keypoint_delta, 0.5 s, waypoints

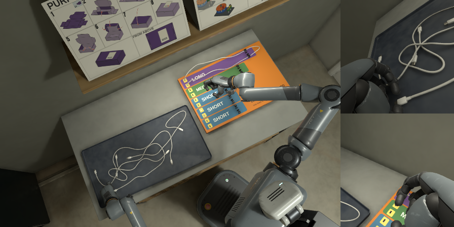R 141 1335 512, -38 86 -33, -65 1 76, 13, tips 17 26 107, 26 67 108, 6 44 75, -13 40 67. L -386 1500 15, -1 100 -1, 68 0 -74, 7, tips 17 -30 107, 25 -63 108, 6 -44 74, -13 -40 66. Base. Camera 1508, -5 96 29, 100 5 0

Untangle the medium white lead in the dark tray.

R500500500t500500500i500500500m500500500r500500499 L500507500498499503504500497t500497501i500503501m500500501r500500501 B500500500
